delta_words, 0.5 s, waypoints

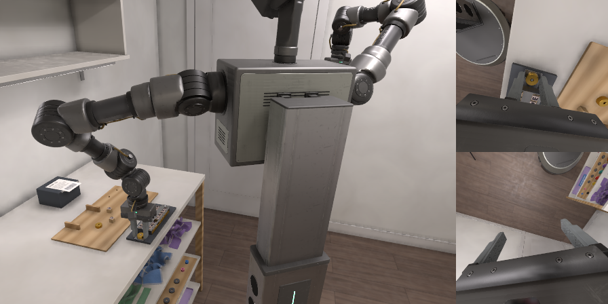R 482 251 1385, 0 100 0, -96 0 -30, 110. L -282 713 898, 0 100 0, -98 0 18, 29. Base. Camera 742, 2 39 92, 100 -4 0

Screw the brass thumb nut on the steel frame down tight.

R right 0 L right 0 ccw 22 close 17 B500500500
